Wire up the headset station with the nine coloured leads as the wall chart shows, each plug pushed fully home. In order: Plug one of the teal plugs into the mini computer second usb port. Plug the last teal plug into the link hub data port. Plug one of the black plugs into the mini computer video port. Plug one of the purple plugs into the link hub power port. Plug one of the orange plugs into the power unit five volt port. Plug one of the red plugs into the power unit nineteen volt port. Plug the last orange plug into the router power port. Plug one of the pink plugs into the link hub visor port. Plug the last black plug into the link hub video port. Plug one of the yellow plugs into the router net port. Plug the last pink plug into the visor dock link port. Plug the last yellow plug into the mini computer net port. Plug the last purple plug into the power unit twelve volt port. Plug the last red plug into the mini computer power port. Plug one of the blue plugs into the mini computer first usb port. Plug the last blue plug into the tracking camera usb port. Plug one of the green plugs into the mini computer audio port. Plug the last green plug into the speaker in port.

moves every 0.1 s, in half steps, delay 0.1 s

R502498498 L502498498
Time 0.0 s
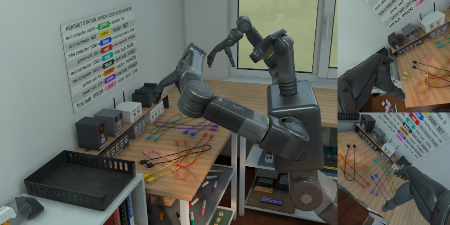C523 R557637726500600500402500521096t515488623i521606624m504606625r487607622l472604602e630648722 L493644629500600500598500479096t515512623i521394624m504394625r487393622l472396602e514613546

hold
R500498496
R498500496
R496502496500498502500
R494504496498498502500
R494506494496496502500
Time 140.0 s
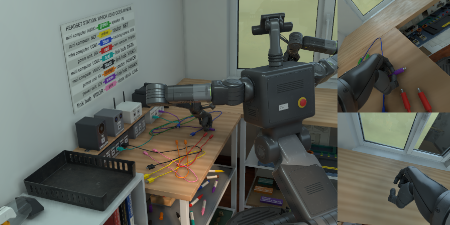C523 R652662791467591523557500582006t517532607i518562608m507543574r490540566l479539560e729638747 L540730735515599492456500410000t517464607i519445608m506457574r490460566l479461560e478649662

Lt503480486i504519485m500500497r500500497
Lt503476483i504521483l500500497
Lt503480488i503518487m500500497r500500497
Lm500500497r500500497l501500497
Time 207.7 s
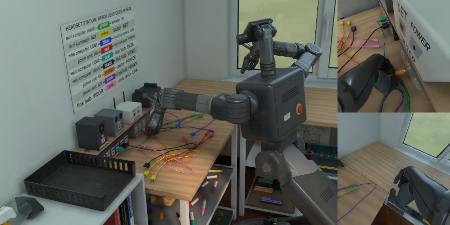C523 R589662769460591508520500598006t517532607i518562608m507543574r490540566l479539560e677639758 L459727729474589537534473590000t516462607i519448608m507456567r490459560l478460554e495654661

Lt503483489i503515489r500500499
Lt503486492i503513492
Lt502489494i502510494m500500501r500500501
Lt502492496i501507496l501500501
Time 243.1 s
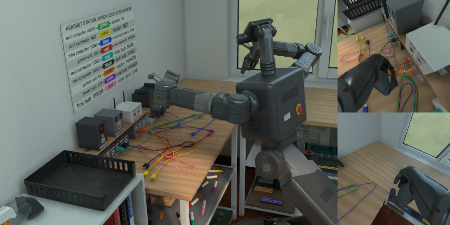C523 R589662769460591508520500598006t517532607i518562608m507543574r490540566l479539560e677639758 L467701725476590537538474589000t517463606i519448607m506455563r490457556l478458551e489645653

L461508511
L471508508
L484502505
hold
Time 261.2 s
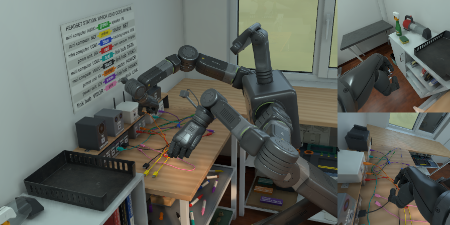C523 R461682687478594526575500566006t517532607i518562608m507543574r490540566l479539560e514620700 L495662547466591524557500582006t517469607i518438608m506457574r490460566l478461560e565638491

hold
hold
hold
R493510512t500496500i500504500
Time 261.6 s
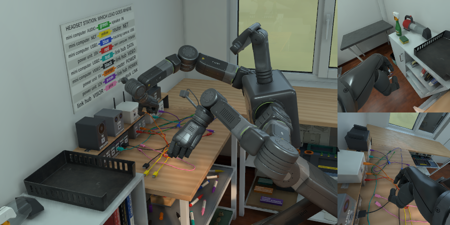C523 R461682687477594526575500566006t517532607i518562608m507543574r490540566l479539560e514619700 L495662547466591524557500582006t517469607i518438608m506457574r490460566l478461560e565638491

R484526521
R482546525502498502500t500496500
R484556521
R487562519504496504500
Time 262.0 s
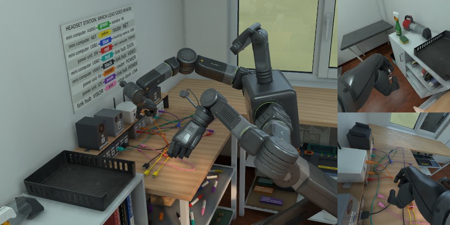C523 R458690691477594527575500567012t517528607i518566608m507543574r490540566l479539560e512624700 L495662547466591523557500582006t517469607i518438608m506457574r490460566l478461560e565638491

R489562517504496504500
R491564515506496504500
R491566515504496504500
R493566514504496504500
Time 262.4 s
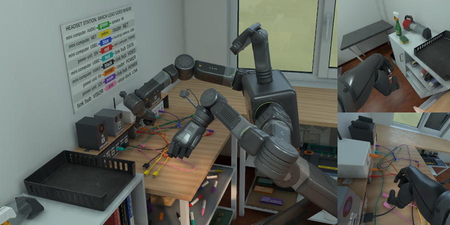C523 R455703694473592529573500569012t517527607i518566608m507543574r490540566l479539560e510632700 L495662547466591524557500582006t517469607i518438608m506457574r490460566l478461560e565638491

R493566514504496504500e492550501
R493566512504496504500e492554499
R493564512504498504500e494550496
R495560510502498504500e496548498
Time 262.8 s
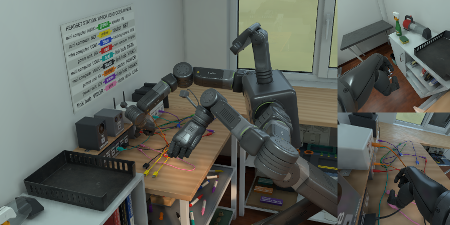C523 R453717696471591531571500570012t517527607i518566608m507543574r490540566l479539560e509642699 L495662547466591523557500582006t517469607i518438608m506457574r490460566l478461560e565638491

R498554506e498550500
R500544506e498542500
R500534506
R500526504
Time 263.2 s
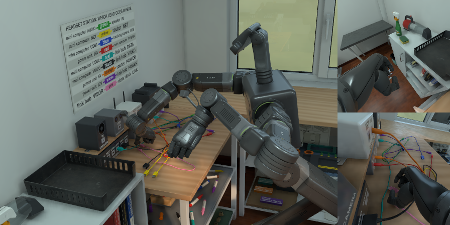C523 R453726697470590531571500570012t517527607i518566608m507543574r490540566l479539560e508650699 L495662547466591523557500582006t517469607i518438608m506457574r490460566l478461560e565638491

R502518502
R502512500
R502508500
hold
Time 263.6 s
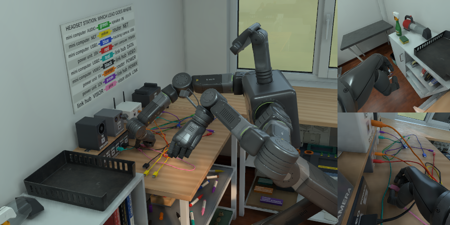C523 R452729697469590531571500570012t518527607i518566608m507543574r490540566l479539560e508652698 L495662547466591524557500582006t517469607i518438608m506457574r490460566l478461560e565638491

hold
hold
Rt499505500i500495500
hold
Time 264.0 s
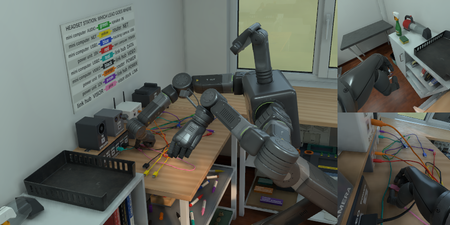C523 R452729697469590530571501570012t518528607i518566608m507543574r490540566l479539560e508652698 L495662547466591524557500582006t517469607i518438608m506457574r490460566l478461560e565638491

Rt499505500i500495500
Ri501495500
Ri501495500
Rt499502500i500495500
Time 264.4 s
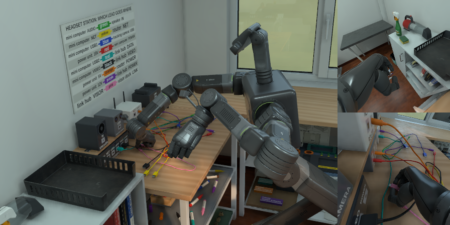C523 R452730697469590530571500570004t518532607i518559608m507543574r490540566l479539560e508652698 L495662547466591523557500582006t517469607i518438608m506457574r490460566l478461560e565638491

R502498502t500500499i500498499
Rt501506496i501494496m500500498r500501498l500501498
Rt501507495i502493495m500500497r500500497l501500497
Rt501505497i501495497m500500497r500500497l501500497
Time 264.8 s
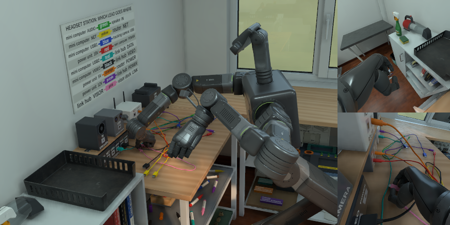C523 R452730697470590530571500571003t518533606i519558607m507543572r490540564l479539558e508652698 L495662547466591523557500582006t517469607i518438608m506457574r490460566l478461560e565638491

Rt500506497i501493497m500500497r500500497l501501497
Rm500500497r500500497l501500497
Rm500500497r500500497l500500498
Rt500506497m500500497r500500497l500500498
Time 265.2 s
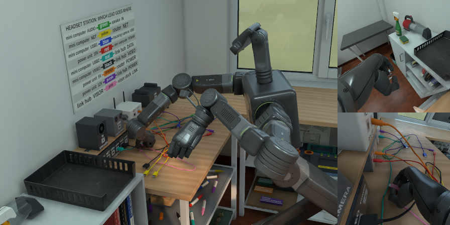C523 R452730697470590531571500571002t518533606i518558608m507543569r490540561l479539555e508652698 L495662547466591524557500582006t517469607i518438608m506457574r490460566l478461560e565638491

hold
Rt500508496i502491495m500500497r500501497l500501498
R502496500t501512493i503487492
R504494500t501514493i503486492m500501497l500501498
R512494501i503485491r499501499
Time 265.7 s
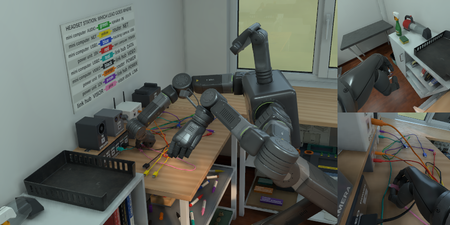C523 R452729697470590531571500571002t518533606i518558608m507543565r491541558l479540552e508652698 L495662547466591524557500582006t517469607i518438608m506457574r490460566l478461560e565638491

R522496502l500501499
R528498502t501515492m500501499r499501499
R526498502
R518502503
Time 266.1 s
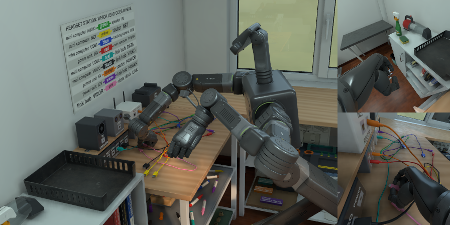C523 R456729697469590530571500571003t518533606i519558608m507545563r490542557l478541551e509650702 L495662547466591524557500582006t517469607i518438608m506457574r490460566l478461560e565638491

R508504503t501511494i501489493r500501499
Rt500504498i500496498r500501500
Rt500499500i501500500r500499500
Rt499498500i500501500r500499500
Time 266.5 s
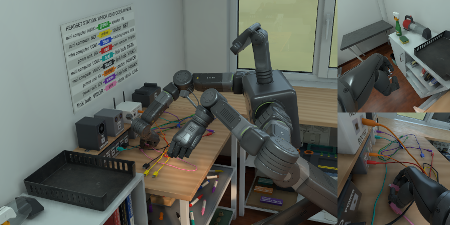C523 R458730698469590530571500570003t519533607i518558608m507545563r490542556l478542551e509650702 L495662547466591524557500582006t517469607i518438608m506457574r490460566l478461560e565638491

Ri501502500
Rt499497500i500503500
Rt500494501i500508500m500499502r500500502l500499501
Rt499493501i499506499m500499505r500499504
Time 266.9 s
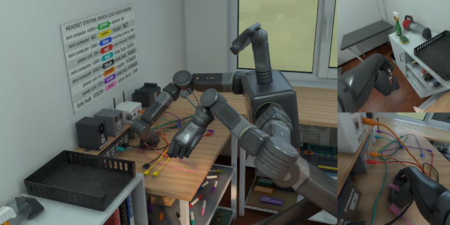C523 R458730698470590530571500571007t518531607i519560608m507545563r490541556l478542551e509650702 L495662547466591524557500582006t517469607i518438608m506457574r490460566l478461560e565638491

Rt499496500m500500506r500501505l501498505
Rt499499499i499501500m500500506r500499506l501499504
Rt499501499m500500506
Rr500498503l500500502
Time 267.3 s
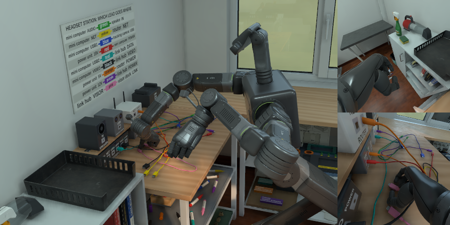C523 R458730698470590530571500571015t517525607i518566607m507544569r490541562l479540555e509650702 L495662547466591524557500582006t517469607i518438608m506457574r490460566l478461560e565638491

Rt500502500m500499503r500500502
Rr500500502l500500502
hold
Rl500500502
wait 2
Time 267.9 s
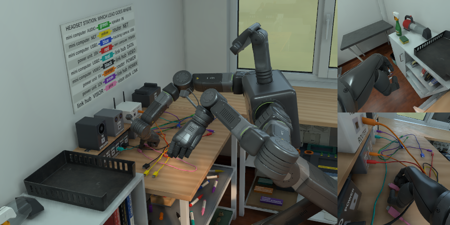C523 R458730697470590530571500571012t517527607i518566608m507543574r490540566l478539559e509650702 L495662547466591524557500582006t517469607i518438608m506457574r490460566l478461560e565638491

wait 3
R504490494496504496500
R509484489491510491500
R511484487487514489500
R511494489485516489500
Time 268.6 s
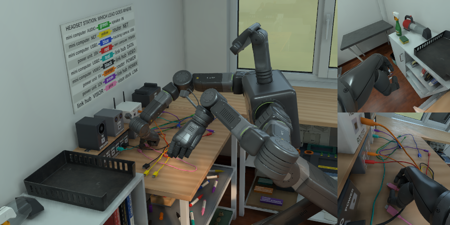C523 R459728695475593527575500567012t517527607i518566608m507543574r490540566l478539559e509650702 L495662547466591524557500582006t517469607i518438608m506457574r490460566l478461560e565638491

R509500487485516489500
R509502487487514489500t501503500i500497500
R507508490491508491500t500505500i500495500
R504514498i500495500
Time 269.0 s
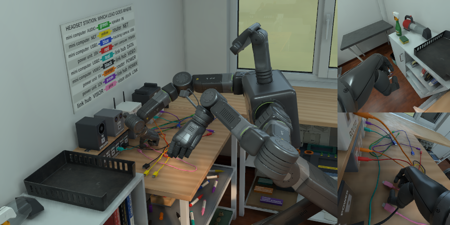C523 R460728693484596522580500560010t517529607i518565608m507543574r490540566l478539559e509651701 L495662547466591523557500582006t517469607i518438608m506457574r490460566l478461560e565638491

R502512504t500503500i500496500
R500504506
Rt500501500
Rt501500499i501496498
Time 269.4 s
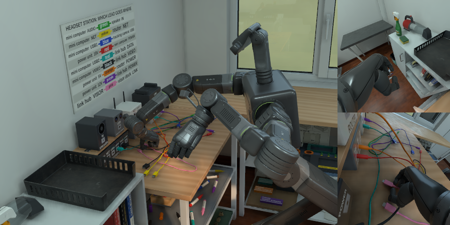C523 R460730693485597520580500559004t517533606i518560608m507543574r490540566l478539559e509653700 L495662547466591524557500582006t517469607i518438608m506457574r490460566l478461560e565638491

R502500504t501509495i502489494m500500498r500501498l501500498
Rt502518490i504481488m500500497r500500497
Rt503523485i505479485m500500497l501501497
Rt502518490i503484490m500500497r500500497
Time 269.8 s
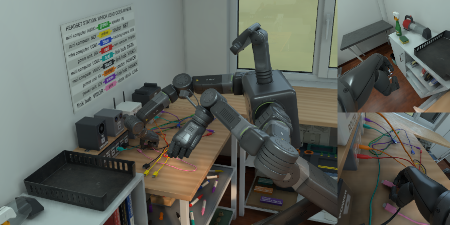C523 R460730693485597521580500559000t518538603i520553604m507543571r490540563l479540557e509653700 L495662547466591523557500582006t517469607i518438608m506457574r490460566l478461560e565638491

Rt502513494i503487494m500500497r500500497l501500498
Rt501510496i502490496m500500497l500500498
Rt501511494i502488494m500500497r500500497l500500498
Rt502512493m500500497l500500498
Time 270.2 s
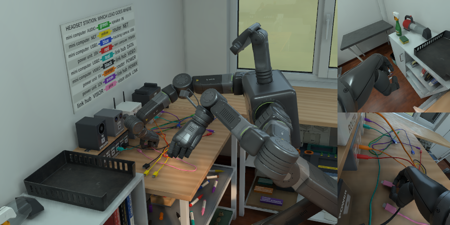C523 R460730693485597521580500559000t518538605i519553606m507543567r490540560l479540554e509653700 L495662547466591524557500582006t517469607i518438608m506457574r490460566l478461560e565638491

hold
Ri502487493m500500497r500501498l500501498
R502500500
hold
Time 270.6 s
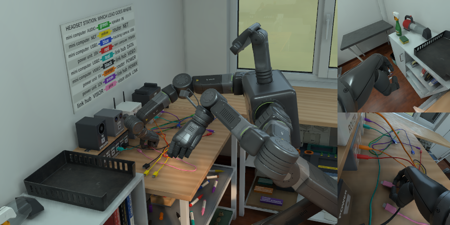C523 R460730693485597521580500559000t518538605i520553607m507543564r490540558l479541552e509653700 L495662547466591524557500582006t517469607i518438608m506457574r490460566l478461560e565638491

Rt502513493m500501499r500501498l500501499
hold
hold
R500494500t502515492i503486491m500501500r499502499
R502486500t502518489i503483488
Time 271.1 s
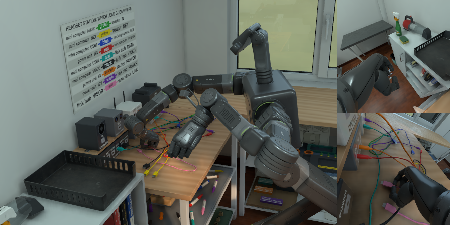C523 R460730693485597521580500559000t518538605i520553607m507544563r490541556l478542551e509653700 L495662547466591524557500582006t517469607i518438608m506457574r490460566l478461560e565638491

R502474502m500501499
R502464502t502513493i503487492l500500499
R506452496
R513442489
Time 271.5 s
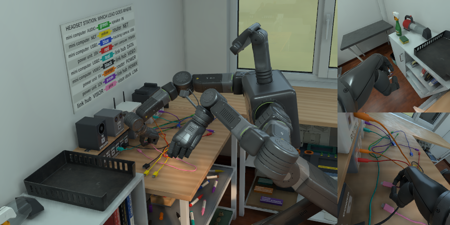C523 R460725693485597521580500559000t517538605i519553607m507545562r490543556l478542551e509651701 L495662547466591523557500582006t517469607i518438608m506457574r490460566l478461560e565638491

R527428488
R541418493
R557416510502496502500e526420550
R572426529502494502500t503516490i504484489m500500501l501500501e539416565
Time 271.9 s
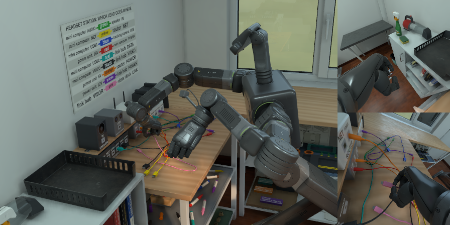C523 R468709691484596521580500560000t517538605i519553607m507545562r490543556l478542550e512638709 L495662547466591524557500582006t517469607i518438608m506457574r490460566l478461560e565638491

R580448556504490502500t503519488i504482487e548432578
R579474574504490502500t504522485i505479484
R570496589504488502500t505524483i506477482
R561510597504486502500t505526480i506476479
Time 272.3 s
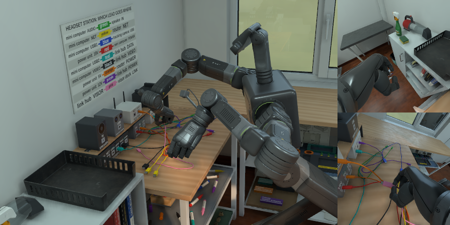C523 R482702705480595522575501566000t517539605i519552607m507545563r490543556l478542551e522628726 L495662547466591524557500582006t517469607i518438608m506457574r490460566l478461560e565638491

R555518602504486502500i506476479
R549520602504486504500t504523484i505479483m500500498r500501499l500500499
R544520608506484504500t504519488i504482487r500501498l500501498
R538520609506484506500t503515491i503485490m500501498
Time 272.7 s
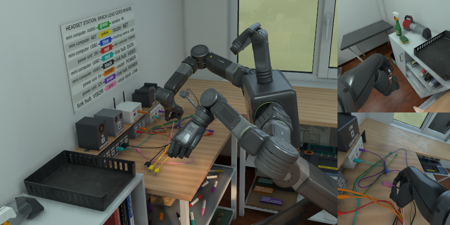C523 R491707725475594522568501574000t517539605i519552607m507545561r490544555l478542550e536629742 L495662547466591524557500582006t517469607i518438608m506457574r490460566l478461560e565638491

R532520609504484506500t503514493i503486492r500500499
R526518608504484506500i503486491m500500501l500499501e593544567 Le500498500
R522518610504484504500t503514492r500500501e598556561
R520520612506484504500t503516490i503485489e598560551
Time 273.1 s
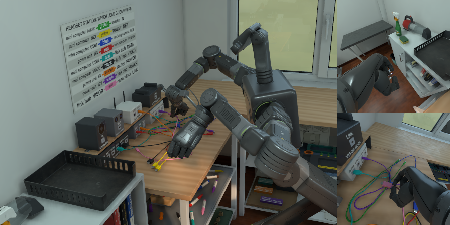C523 R496710744469593521560502580000t517538606i519552608m507546561r490544554l478543549e550633753 L495662547466591524557500582006t517469607i518438608m506457574r490460566l478461560e565638491

R516520611506484506500t503519488i504482487e593552539
R512520611504486506500t504522485i505480484l501500501e588546529
R508522613504488506500t505524482i505478481e575538520
R502524610504488506500t505527480i506476479
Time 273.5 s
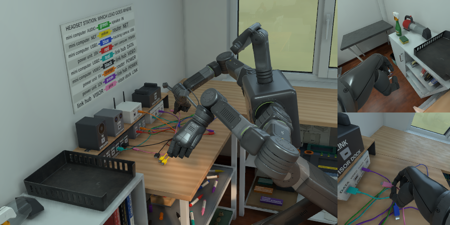C523 R498715766464591519551502586000t517538606i519552608m507546562r490544555l478542551e568644761 L495662547466591523557500582006t517469607i518438608m506457574r490460566l478461560e565638491

R494528608504490504500t506528477i507474476m500500501
R484534605502492504500
R472536586
R461536565t506528478
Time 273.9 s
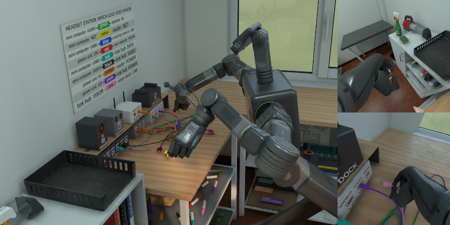C523 R496722789461590518546502589000t516539605i519552608m507545563r490544555l478542551e575648763 L495662547466591523557500582006t517469607i518438608m506457574r490460566l478461560e565638491

R455532539
R460526521
R473514508
R486502503t506525481i506476479m500500499
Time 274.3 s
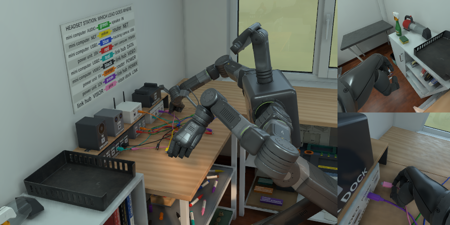C523 R488727795460590518545502589000t516540605i519553608m507545563r490544555l478542551e567649761 L495662547466591523557500582006t517469607i518438608m506457574r490460566l478461560e565638491

Rt505522485i505478483m500500498r500500498l500501499
R498496500t504518488i504482487m500501497r500501498l500501498
R500498500t503514492i503485491m500500499l500500499
Ri503485490r499500500
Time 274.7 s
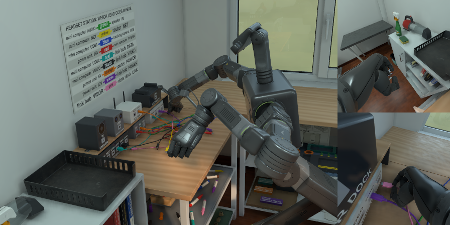C523 R487727795460590518546502589000t516539606i519552608m507546560r490544554l478543549e565649760 L495662547466591523557500582006t517469607i518438608m506457574r490460566l478461560e565638491

hold
Rm500500502r500499501l501500501
hold
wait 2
R500498498
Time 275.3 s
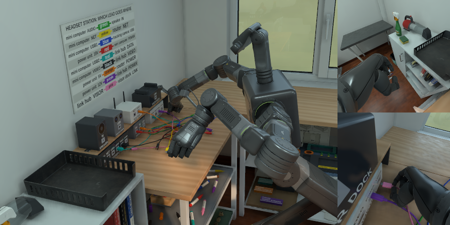C523 R487728795460590518546502589000t516538606i519552609m507546562r490543555l478542550e565649760 L495662547466591523557500582006t517469607i518438608m506457574r490460566l478461560e565638491

hold
hold
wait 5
R500494498498504502500
R502492498496508502500
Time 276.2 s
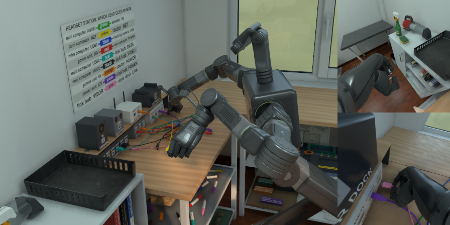C523 R487727795460590518546503589000t516538606i519552609m507546562r490543555l478542550e565649760 L495662547466591523557500582006t517469607i518438608m506457574r490460566l478461560e565638491

R502492498496512502500
R502492498496512504500
R500492500496512504500
R502492500494512504500
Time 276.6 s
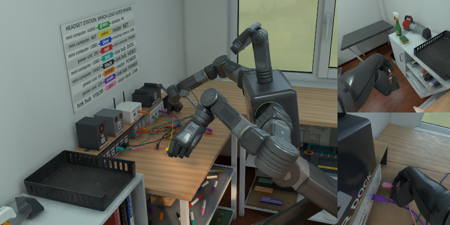C523 R487726795460590519552506585000t516538606i519552609m507546562r490543555l478542550e564649760 L495662547466591523557500582006t517469607i518438608m506457574r490460566l478461560e565638491

R502492498494512502500
R500492498496512502500
R498494500498508502500
R496496502
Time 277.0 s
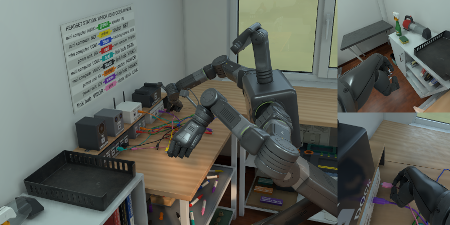C523 R487725795460590519559510580000t516538606i519552609m507546562r490543555l478542550e563649760 L495662547466591523557500582006t517469607i518438608m506457574r490460566l478461560e565638491

hold
hold
hold
hold
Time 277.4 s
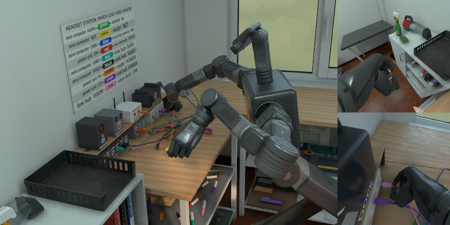C523 R487725795460590519560510580000t516538606i519552609m507546562r490543555l478542550e562649760 L495662547466591523557500582006t517469607i518438608m506457574r490460566l478461560e565638491

R502498498494500500500
R502496498486500499500
R504494500482500499500
R504494500482500499500
